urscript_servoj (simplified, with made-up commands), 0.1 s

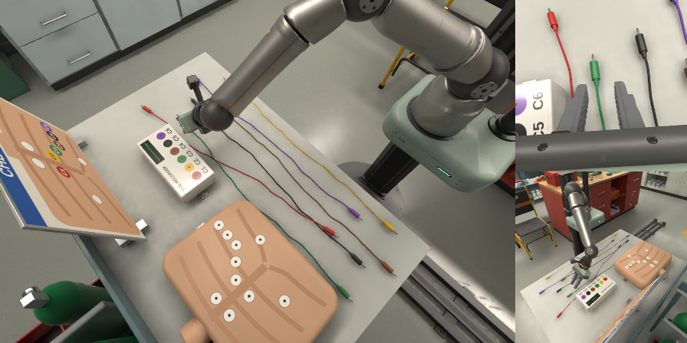R joints 44 55 16 82 -80 47 -59, 547 -485 58, 0 -68 -73, -99 8 -7, 28. Torso joints 534. Camera 766 24 741, -32 -32 -89, -74 67 2
servoj([0.7600, 0.9675, 0.2818, 1.4329, -1.4012, 0.8172, -1.0354])
rq_move(190)
set_torso([0.534])

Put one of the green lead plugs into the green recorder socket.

servoj([0.7456, 0.9980, 0.2774, 1.3970, -1.4128, 0.8264, -1.1231])
